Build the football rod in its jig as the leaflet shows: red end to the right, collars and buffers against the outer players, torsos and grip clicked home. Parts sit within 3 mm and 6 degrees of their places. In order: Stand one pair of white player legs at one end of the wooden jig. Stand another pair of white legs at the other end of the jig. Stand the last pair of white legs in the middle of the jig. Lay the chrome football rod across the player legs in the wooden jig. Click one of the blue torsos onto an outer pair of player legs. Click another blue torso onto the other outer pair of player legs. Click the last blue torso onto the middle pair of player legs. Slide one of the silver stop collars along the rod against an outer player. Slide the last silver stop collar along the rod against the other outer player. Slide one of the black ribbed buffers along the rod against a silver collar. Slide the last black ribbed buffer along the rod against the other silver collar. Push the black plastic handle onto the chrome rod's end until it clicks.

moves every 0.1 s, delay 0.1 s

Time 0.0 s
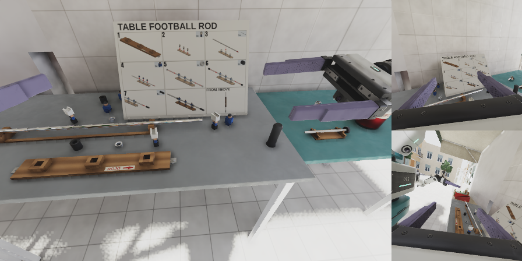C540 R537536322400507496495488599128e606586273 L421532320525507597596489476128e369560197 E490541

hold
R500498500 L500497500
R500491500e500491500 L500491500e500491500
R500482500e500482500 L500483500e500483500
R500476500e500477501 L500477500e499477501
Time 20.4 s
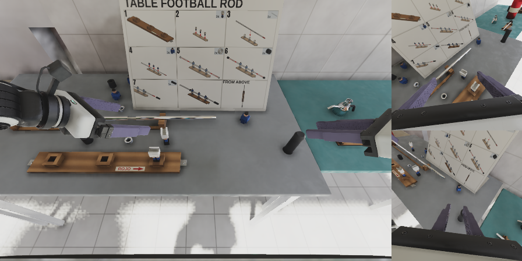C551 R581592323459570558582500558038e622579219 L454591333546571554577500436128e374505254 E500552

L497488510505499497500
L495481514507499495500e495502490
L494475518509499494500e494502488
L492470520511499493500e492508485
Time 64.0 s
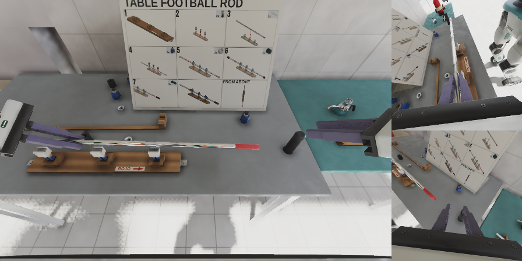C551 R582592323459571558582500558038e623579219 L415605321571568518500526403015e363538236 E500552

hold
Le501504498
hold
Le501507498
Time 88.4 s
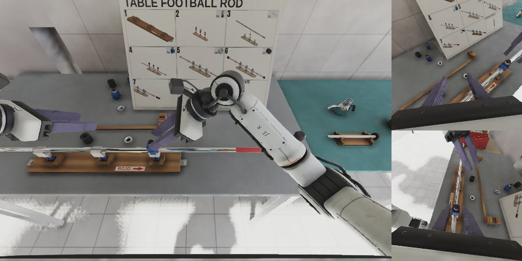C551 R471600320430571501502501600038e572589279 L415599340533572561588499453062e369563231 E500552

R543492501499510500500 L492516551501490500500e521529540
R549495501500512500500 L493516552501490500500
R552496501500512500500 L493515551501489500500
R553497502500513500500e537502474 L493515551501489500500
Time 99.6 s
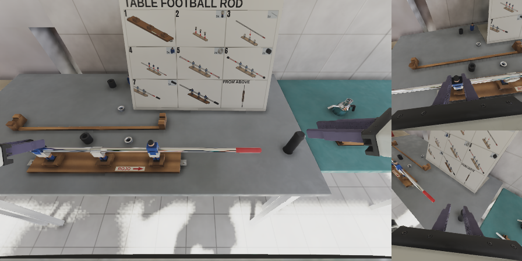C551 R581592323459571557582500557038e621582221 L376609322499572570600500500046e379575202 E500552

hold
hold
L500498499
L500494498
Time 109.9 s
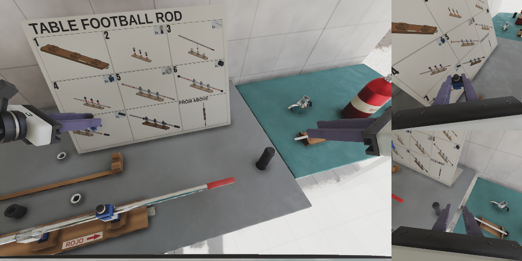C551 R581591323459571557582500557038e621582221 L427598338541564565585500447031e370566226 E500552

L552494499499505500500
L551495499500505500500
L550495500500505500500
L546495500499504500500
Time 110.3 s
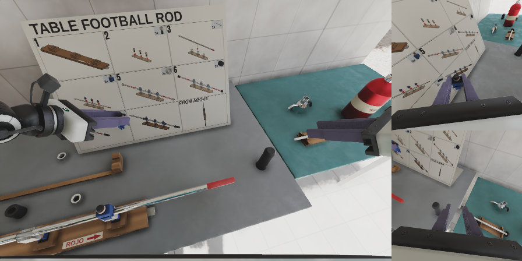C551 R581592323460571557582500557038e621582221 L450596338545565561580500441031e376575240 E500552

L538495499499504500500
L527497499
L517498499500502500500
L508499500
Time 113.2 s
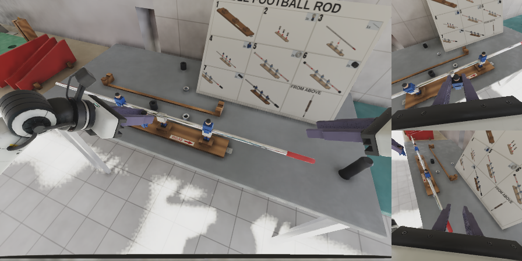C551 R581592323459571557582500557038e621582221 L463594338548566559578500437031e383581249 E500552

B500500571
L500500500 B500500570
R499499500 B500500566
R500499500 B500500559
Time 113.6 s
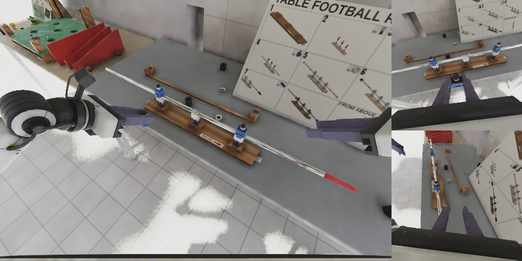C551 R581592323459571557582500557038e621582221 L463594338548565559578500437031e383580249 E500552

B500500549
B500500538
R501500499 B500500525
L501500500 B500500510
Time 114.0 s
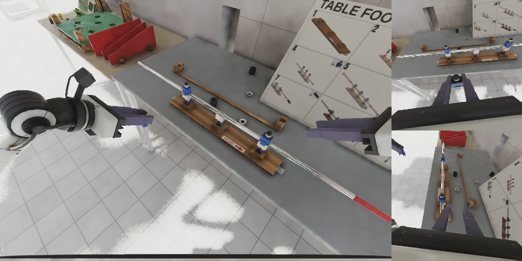C551 R581592323460571557582500557038e621581221 L463594338548565559578500437031e383580249 E500552

R501500499 L502500500
hold
hold
R500500500
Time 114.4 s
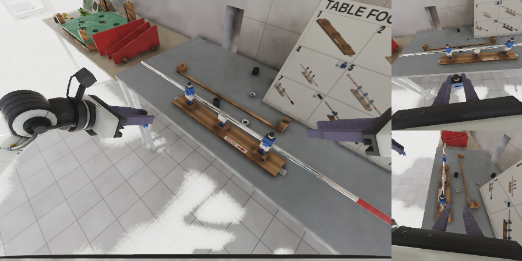C551 R581592323459571557582500557038e621582221 L463594338548566559578500437031e383581249 E500552

hold
hold
L506500502
L514501505
L524502508501501499500
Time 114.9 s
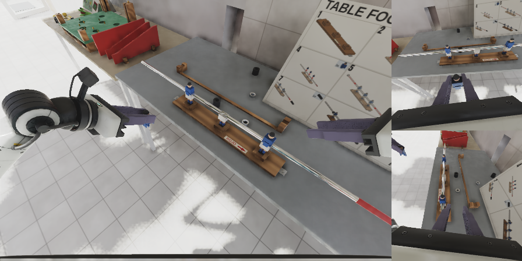C551 R581592323459571557582500557038e621582221 L466595339548566559578500437031e386582252 E500552

L533502512502502499500
L541502515502502499500
L548502517502501498500
L550503517502501498500
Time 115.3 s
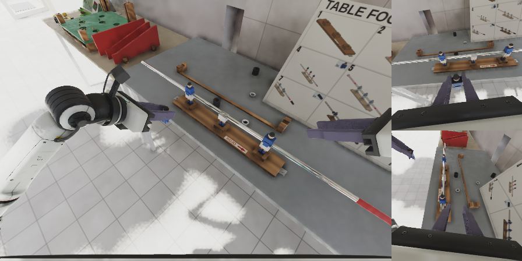C551 R581592323460571557582500557038e621582220 L484596345551563559576500435031e399588262 E500552

L550503517502502499500
L550502517502502498500
L550502517502502498500
L549503517502502498500
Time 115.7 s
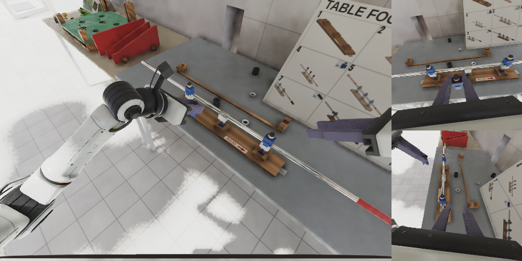C551 R581592323460571557582500557038e621582221 L506597353554561559574500433031e417590273 E500552

L547504517502502498500
L540506514
L532508511502501499500
L520510507
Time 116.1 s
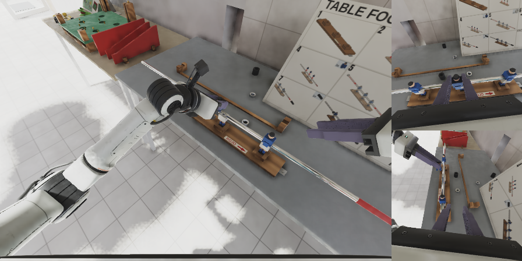C551 R581592323460571557582500557038e621582221 L525600359556558559572500431031e432590278 E500552

L510511504
L504509502500500499500
L501507501
hold
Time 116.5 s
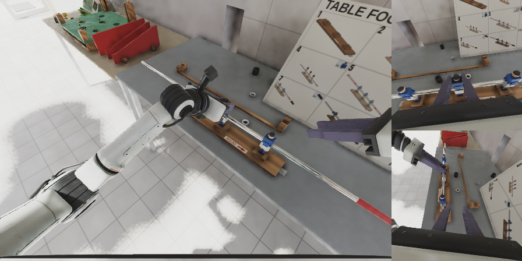C551 R581592323459571557582500557038e621582221 L528603361557557559572500431031e434590277 E500552

hold
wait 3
L500501500499500501500
L501502500498500502500
L502503501497500503500
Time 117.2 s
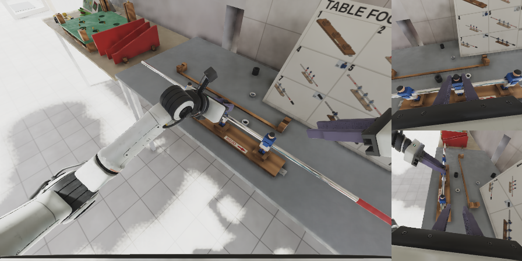C551 R581592323459571557582500557038e621582221 L527604361556559558572500431031e434590278 E500552

L502505501496500504500
L501505501496501504500
L501504501496501504500
L501503501
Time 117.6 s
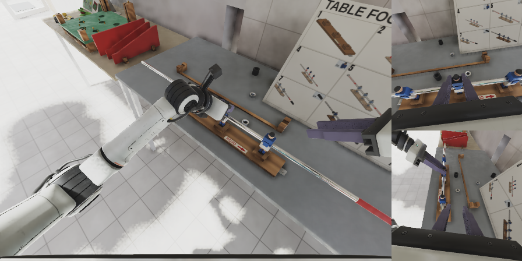C551 R581592323459571557582500557038e621582221 L528606361553565555572500430031e437587281 E500552

L501503500499500501500
L499503499
L498501498
L498501498502500498500
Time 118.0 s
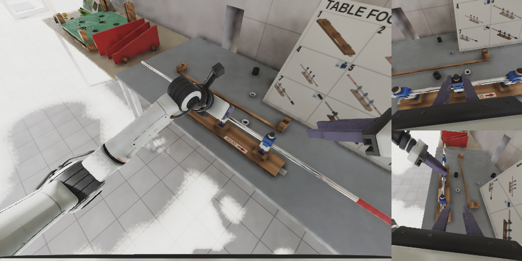C551 R581592323459571557582500557038e621582221 L528607361552567553571500430031e437587281 E500552

L498501498505500495500
L497501498506500494500
L498501498505500495500
L499502499503500497500
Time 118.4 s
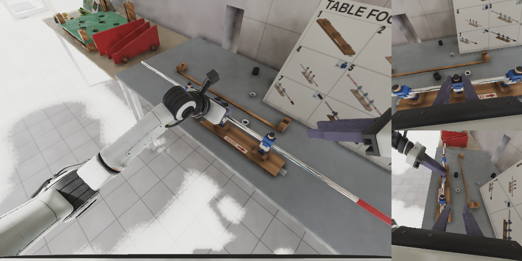C551 R581592323459571557582500557038e621582221 L527608360556559558571500430031e433592276 E500552

L500504500
L500505500
L500506500
L500508500
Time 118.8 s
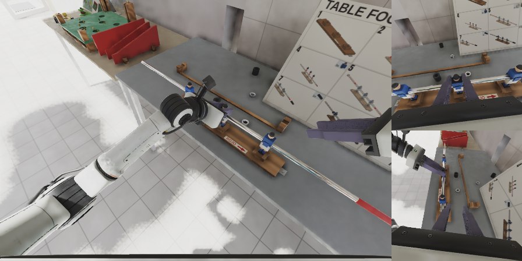C551 R581592323459571558582500557038e621582221 L527608360558556559572500430031e433592275 E500552

L500511500
L499513499
L499515499
L499516500
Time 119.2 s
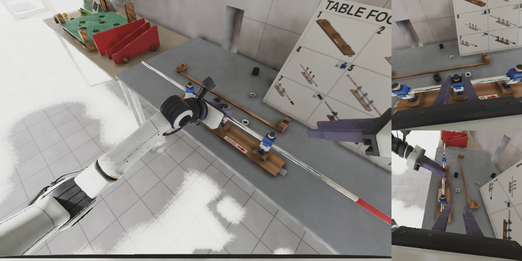C551 R581592323459571558582500557038e621582221 L528609361558555560571501430031e433593275 E500552

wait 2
L499514500
L499512500
L499509500
L499507500
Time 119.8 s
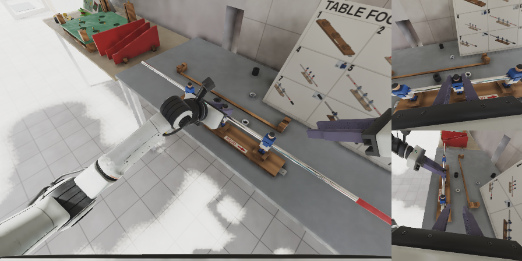C551 R581592323459571558582500557038e621582221 L528609361558555560571500430031e433593275 E500552

L500504500
L500502499
L499500499
hold
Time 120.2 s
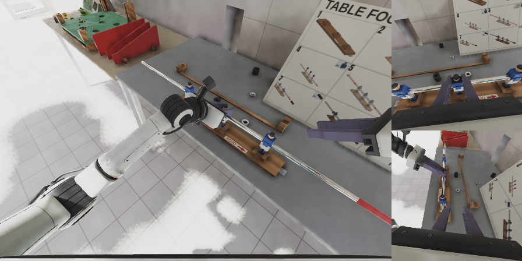C551 R581592323459571557582500557038e621582221 L528609360558556559572500430031e433592275 E500552

hold
hold
L500500500499500501515
hold
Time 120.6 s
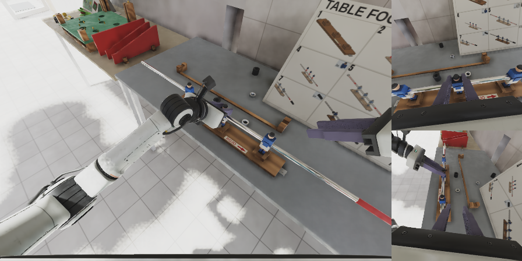C551 R581592323459571557582500557038e621582221 L528609360557557559572500430031e433592275 E500552

hold
hold
hold
hold
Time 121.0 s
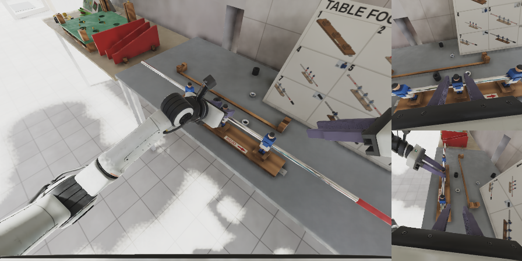C551 R581592323459571557582500557038e621582221 L527609360557557559572500430046e433592276 E500552

R499502502500499500520 L499499499
R496505506500498500500 L498495498
R492509512500497500500 L496491496
R488516519500494500500 L493486494
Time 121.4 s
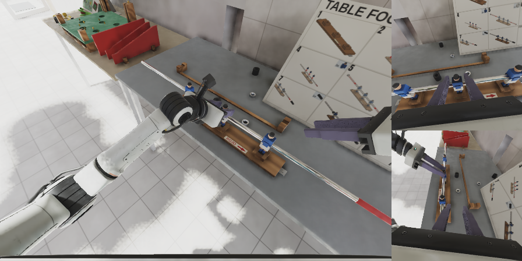C551 R580594326458571556580501560050e621581223 L527606359557557559572500430046e432592276 E500552

R484522526500492500500 L487483491
R480527532500490500500 L480481489498499501500
R478530536501489500500e487510538 L471482487496498502500
R477530537501488500500e480514540 L463485487495498502500
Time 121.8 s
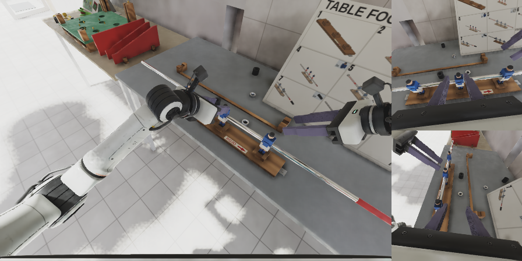C551 R571605339450571549570501571058e619583237 L518598354555560558573499431046e425591276 E500552

R476530536501488500500 L456488486494497503500
R477531536501489500500 L452490485493497503500
R478530535501489500500 L450491485493497503500
R480526531500490500500 L449493485493497504500e469492491
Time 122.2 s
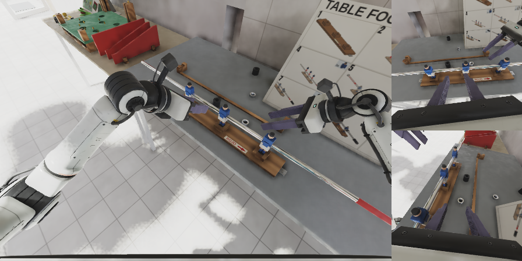C551 R561619355441571539556500583058e608586255 L497593348550567555576496435046e412588273 E500552

R484521525500493500500 L449494484494498503500e469492487
R489514517501495500500 L449494484495498503500e466491483
R493508510501497500500 L449495484496498503500e465490480
R496504505 L449497484497498502500
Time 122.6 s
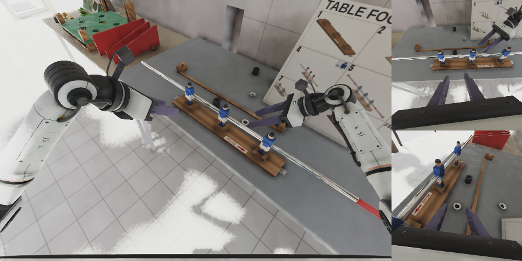C551 R556626363438570534548500588058e601586266 L474591341545573552578495438046e397584265 E500552

L449499484498498502500
R500499500 L449499484499498502500
L449500484500498501500
L449501484501498501500e469484453
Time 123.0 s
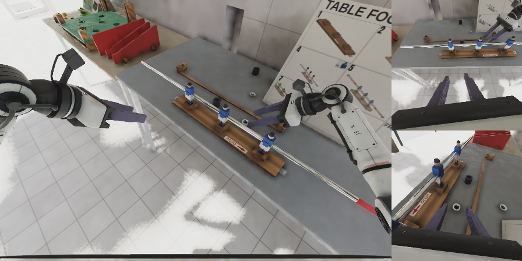C551 R556626364438571534548500588058e601586266 L452590333542574552580496441046e381577249 E500552

L450502484502499501500e475484450
L451503485502499500500e482486449
L453503485502498500500e492494453
L458503487502498501500
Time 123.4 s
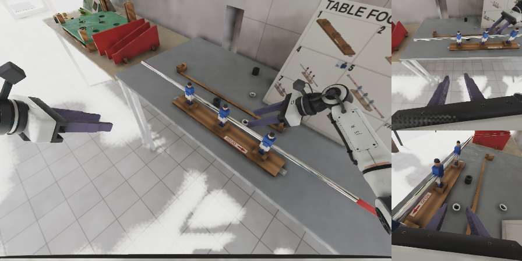C551 R556626364438570534548500587058e601586266 L430591326541572556582498442046e373573227 E500552

L465503490502499501500
L475502493
L485502495
hold
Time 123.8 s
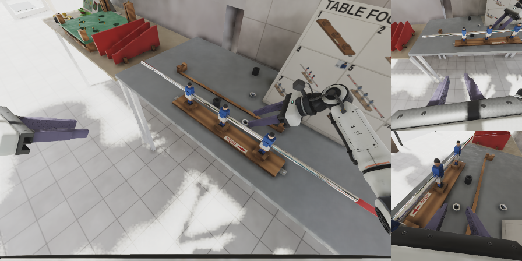C551 R556626364438570534548500587058e601586266 L419591323540571558582500443046e375575218 E500552

hold
hold
hold
hold
R497503502
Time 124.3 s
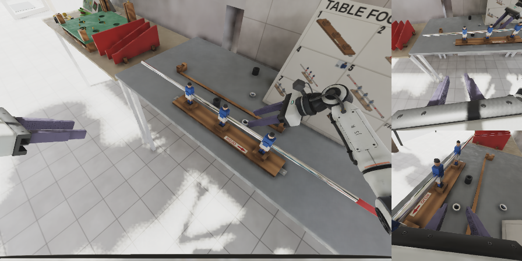C551 R556626364438571534548500587058e601586266 L418592323540572557582500443046e375575218 E500552

R494506504
R491510506
R490513506
R491513505
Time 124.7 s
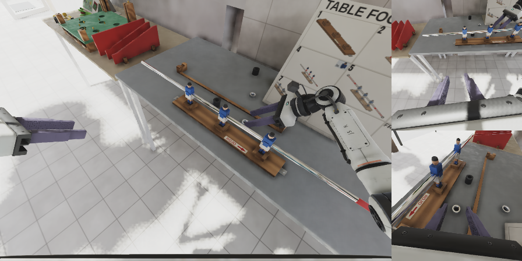C551 R552630366438571534548500588058e598586268 L418592323540572557582500443046e375575218 E500552

R493511504
R495508503
R497505502
R499503501
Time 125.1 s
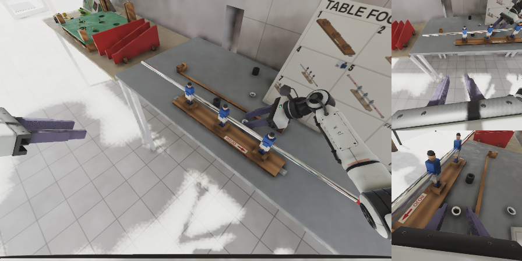C551 R550634367438570534548500588058e596587269 L418592323540572557582500443046e375575218 E500552

hold
hold
R500500500500500499460
R500500500500500499460
R500500500500500500460
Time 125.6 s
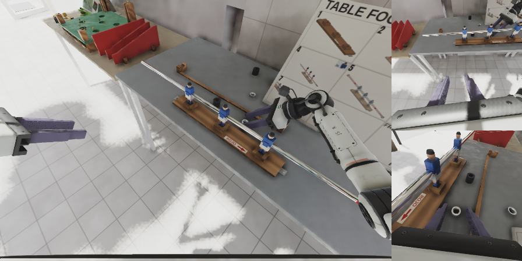C551 R550634367438571534548500588056e595587269 L418592323540572557582500443046e375575218 E500552

R500500500500500500460
R500500500500500500473
hold
R500499500
R500496500
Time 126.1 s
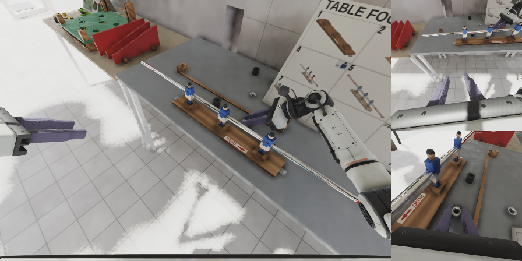C551 R550634367438571534548500588027e595587269 L418592323540572557582500443046e375575218 E500552

R501492499
R504488496499501502500
R507483493497503503500
R512480487495505505500
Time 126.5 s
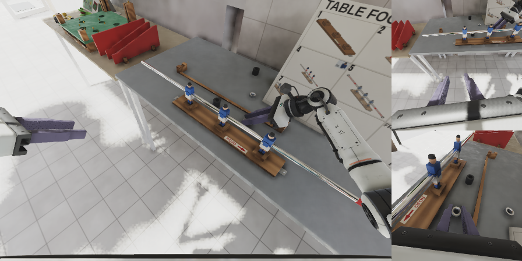C551 R551630366438570534550502587027e598586268 L418592323540572557582500443046e375575218 E500552

R516479482493507507500e513502485 L499500500
R520480478492508509500
R522481475491508510500 L500500500
R523481475490509510500
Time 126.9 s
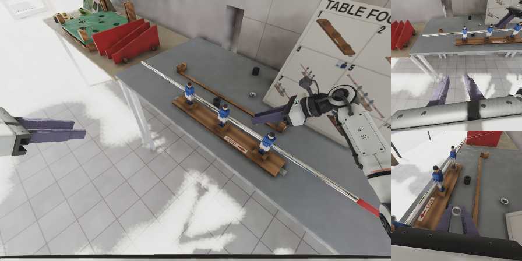C551 R559621358434567534558517579027e606587259 L418592323540572557582500443046e375575218 E500552

R523481475490509510500
R523481475490509510500
R523482475490509510500
R523482475490509510500
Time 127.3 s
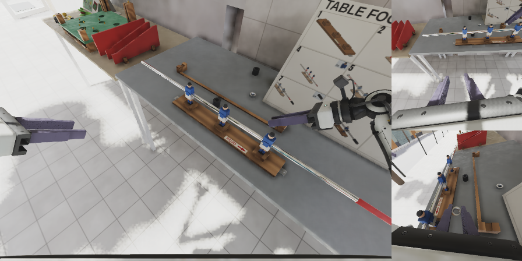C551 R569612347430562535565537566027e613585248 L418592323540572557582500443046e375575218 E500552

R524481475490509509500
R524481475490509509500e511496477
R523481475490509510500
R523482475490509510500
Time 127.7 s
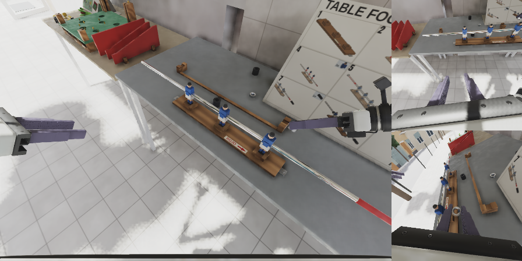C551 R580604335426557536567556549027e619583237 L418591323540572557582500443046e375575218 E500552

R523482476490509509500
R521484478491508509500
R517486482493507508500
R512490487495505505500
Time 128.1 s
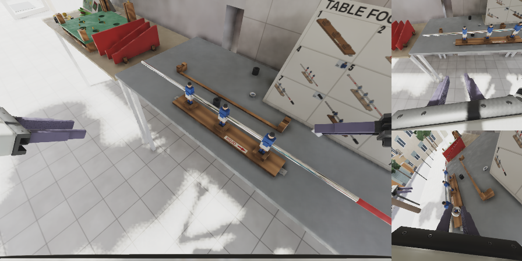C551 R590596325424552539564571531027e622581228 L418591323540572557582500443046e375575218 E500552

R508494492497503503500
R504497496
hold
hold
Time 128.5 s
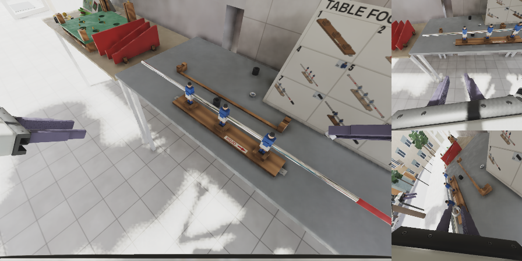C551 R593593322423550540562574525027e622580226 L418591323540572557582500443046e375575218 E500552

hold
B504500507
B510500520
R499501502499500500500 B517501535
L499501501 B523501548
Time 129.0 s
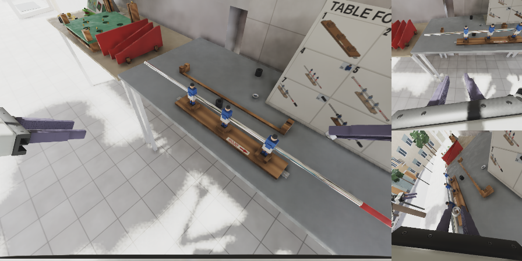C551 R593593322423550541562574526027e622580230 L418591323540572557582500443046e375575217 E500552

R499500501 B528501558
L499500500 B531502565
R499500501 L499500500500499500500 B533502569
B534502571
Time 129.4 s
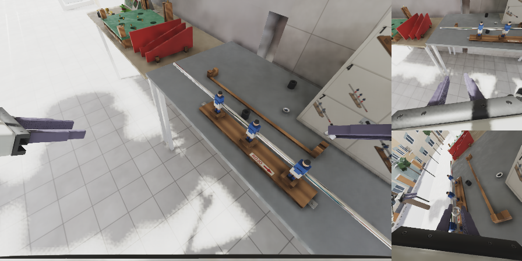C551 R592594322423550540562574525027e622580232 L418591323540572557582500443046e375575216 E500552

B534502569
B532502565
B528502557
L500500499 B522501547
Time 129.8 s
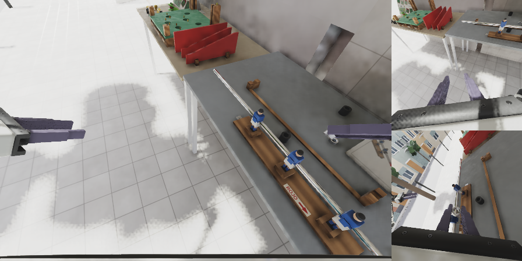C552 R592594322423550540562574525027e622580230 L418591322539572558583500444046e375575216 E500552

R501500499 B516501535
B510500522
R501499499 L501500500 B505500508
R502499498 L502500501500501500500 B510500496
